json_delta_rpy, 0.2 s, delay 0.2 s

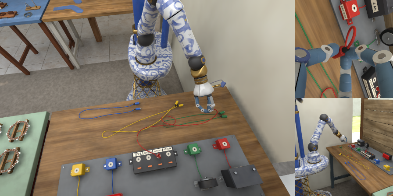R 559 283 149, 67 26 -70, 63 -70 35, 6, tips 0 -16 145, 6 7 142, -4 6 144. Base. Camera 836 -33 764, -52 2 -85, 7 100 -2

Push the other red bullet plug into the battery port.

{"arm": {"position": {"x": 29.5, "y": 41.4, "z": -2.9}, "rotation": {"roll": 5.8, "pitch": -2.4, "yaw": -1.4}, "grip": 0.20}}
